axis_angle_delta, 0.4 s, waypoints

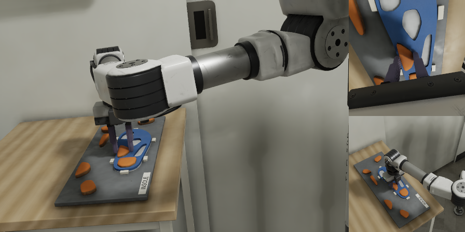R 707 74 34, 1 0 -100, -82 -57 -1, 28. Base. Camera -34 846 471, 56 -76 -33, -82 -56 -11

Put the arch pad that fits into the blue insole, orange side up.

position: 0.0 0.0 0.0; gripper: 4.3
base: 0.0 0.0 0.0
